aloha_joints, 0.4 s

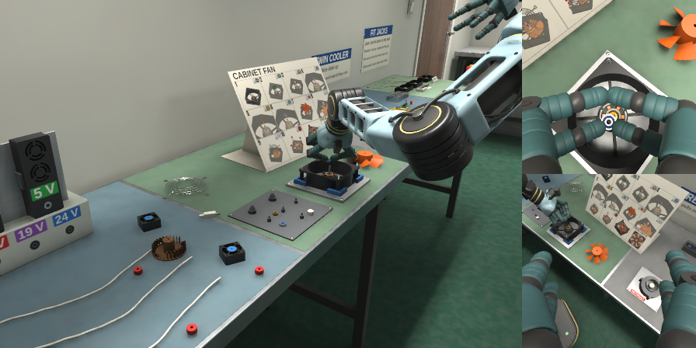R joints 49 75 -24 135 97 -62 89, 433 -146 387, 50 63 -60, 82 -57 9, 112, tips 19 -66 131, 19 66 131, -19 66 131, -19 -66 131. L joints 6 56 -20 109 -122 51 -98, 516 268 76, 54 -34 -77, -54 -84 -1, 0, tips 19 5 109, 19 -8 109, -19 -11 109, -19 11 109. Torso joints 781. Base. Camera -218 1015 462, 74 -54 -39, -59 -81 0
[0.097, 0.976, -0.341, 1.903, -2.124, 0.888, -1.705, 0.00, 0.019, 0.005, 0.109, 0.019, -0.008, 0.109, -0.019, -0.011, 0.109, -0.019, 0.011, 0.109, 0.858, 1.311, -0.420, 2.360, 1.694, -1.084, 1.557, 1.00, 0.019, -0.066, 0.131, 0.019, 0.066, 0.131, -0.019, 0.066, 0.131, -0.019, -0.066, 0.131, 0.781, 0.000, 0.000, 0.000]

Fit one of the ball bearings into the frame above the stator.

[0.109, 0.951, -0.364, 1.894, -2.143, 0.886, -1.708, 0.00, 0.019, 0.004, 0.107, 0.019, -0.006, 0.107, -0.019, -0.008, 0.107, -0.019, 0.008, 0.108, 0.857, 1.311, -0.420, 2.360, 1.695, -1.083, 1.556, 1.00, 0.019, -0.066, 0.131, 0.019, 0.066, 0.131, -0.019, 0.066, 0.131, -0.019, -0.066, 0.131, 0.781, 0.000, 0.000, 0.000]
